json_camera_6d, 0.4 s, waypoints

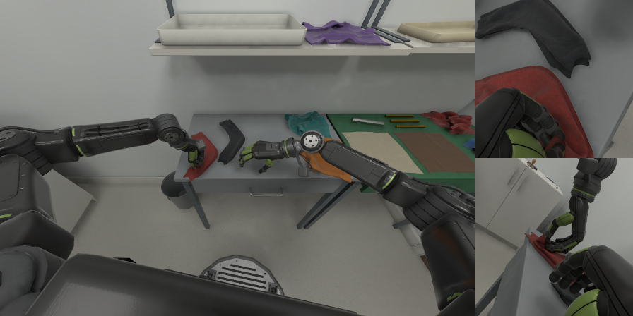R 54 34 591, -37 54 76, -91 -36 -18, 62, tips 15 8 124, 21 85 126, 4 85 125, -13 86 121, -28 88 109. L -167 33 637, -14 82 55, -43 45 -78, 0, tips 16 -44 121, 21 -58 124, 4 -60 123, -13 -58 122, -28 -60 110. Base. Head 10 50. Camera 1306, 0 -64 -77
{"right": {"position": [0.054, 0.034, 0.591], "rotation": [-0.173, 0.759, -0.628, -0.914, -0.361, -0.183], "gripper": 0.062, "thumb": [0.015, 0.008, 0.124], "index": [0.021, 0.085, 0.126], "middle": [0.004, 0.085, 0.125], "ring": [-0.013, 0.086, 0.121], "little": [-0.028, 0.088, 0.109]}, "left": {"position": [-0.167, 0.033, 0.637], "rotation": [0.892, 0.348, -0.288, -0.428, 0.450, -0.784], "gripper": 0.000, "thumb": [0.016, -0.044, 0.121], "index": [0.021, -0.058, 0.124], "middle": [0.004, -0.060, 0.123], "ring": [-0.013, -0.058, 0.122], "little": [-0.028, -0.060, 0.110]}, "base": [0.000, 0.000, 0.000], "head": [0.175, 0.872]}

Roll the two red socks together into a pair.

{"right": {"position": [0.054, 0.034, 0.591], "rotation": [-0.173, 0.759, -0.627, -0.915, -0.360, -0.183], "gripper": 0.062, "thumb": [0.015, 0.008, 0.124], "index": [0.021, 0.084, 0.126], "middle": [0.004, 0.084, 0.125], "ring": [-0.013, 0.085, 0.121], "little": [-0.028, 0.088, 0.109]}, "left": {"position": [-0.168, 0.033, 0.639], "rotation": [0.892, 0.350, -0.286, -0.448, 0.605, -0.658], "gripper": 0.001, "thumb": [0.016, -0.042, 0.123], "index": [0.021, -0.057, 0.124], "middle": [0.004, -0.060, 0.124], "ring": [-0.013, -0.056, 0.122], "little": [-0.028, -0.058, 0.110]}, "base": [0.000, 0.000, 0.000], "head": [0.175, 0.872]}
